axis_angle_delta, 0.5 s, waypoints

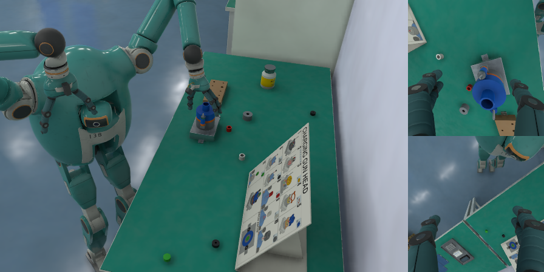R 322 -187 395, 0 0 -100, 0 100 0, 126, tips 0 -75 146, 12 74 147, -12 74 147. L 301 367 160, 24 6 -97, -94 -23 -25, 124, tips 0 72 146, 12 -69 148, -12 -69 148. Base. Camera 1214 -500 1067, -55 53 -64, 67 74 3

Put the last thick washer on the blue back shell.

right position: 0.0 0.0 0.0
left position: -0.1 0.1 0.9; gripper: 12.6; thumb: 0.0 0.3 -0.1; index: 0.0 -0.5 -0.1; middle: 0.0 -0.5 -0.1
base: 0.0 0.0 0.0
